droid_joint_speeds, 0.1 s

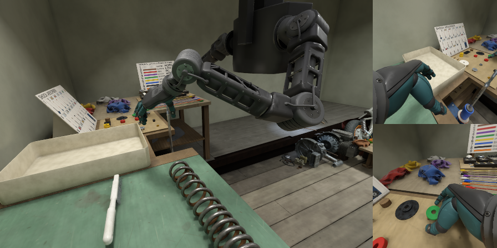R joints 28 56 -47 88 7 -69 143, 606 -505 843, 62 -1 -79, 0 -100 0, 39, tips 15 9 124, 15 84 125, 6 43 74, -10 41 66. L joints 31 27 -17 99 59 -79 16, 579 145 1002, -16 -47 -87, -94 34 0, 84, tips 15 3 124, 21 -96 126, 4 -96 126, -12 -97 122. Torso joints 373. Base. Camera 703 733 1182, -33 -88 -35, -92 38 -7

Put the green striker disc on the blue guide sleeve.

[0.00, 0.00, 0.00, 0.00, 0.00, 0.00, 0.00, 0.66, 0.000, 0.025, 0.000, 0.000, -0.024, 0.000, 0.000, 0.000, 0.000, 0.000, 0.000, 0.000, 0.00, 0.00, 0.00, 0.00, 0.00, 0.00, 0.00, 0.13, 0.000, 0.000, 0.000, 0.000, 0.000, 0.000, 0.000, 0.000, 0.000, 0.000, 0.000, 0.000, 0.000, 0.000, 0.000, 0.00]
